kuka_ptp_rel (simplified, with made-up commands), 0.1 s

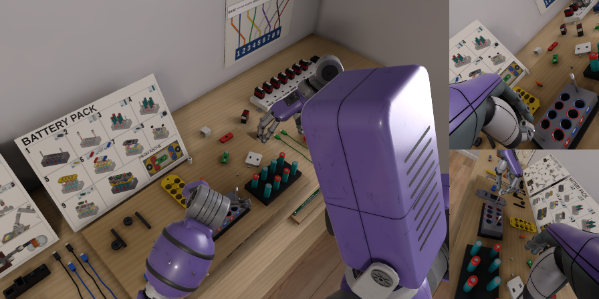R joints 73 58 -15 98 93 -96 -34, 486 -302 185, 0 0 -100, 47 88 0, 96, tips 15 -12 123, 21 106 124, 4 106 125, -13 107 122. L joints 81 27 -49 123 42 -96 44, 479 14 130, 1 -6 -100, -91 41 -4, 5, tips 14 -36 124, 23 -55 125, 6 -57 125, -10 -43 56. Torso joints 411. Base. Camera 108 333 889, 47 -49 -73, -70 -71 3

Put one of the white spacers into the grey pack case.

L: PTP_REL {A1 -0.36, A2 0.14, A3 -0.16, A4 0.01, A5 -0.31, A6 0.36, A7 -0.06}
L: GRIP(0.0)
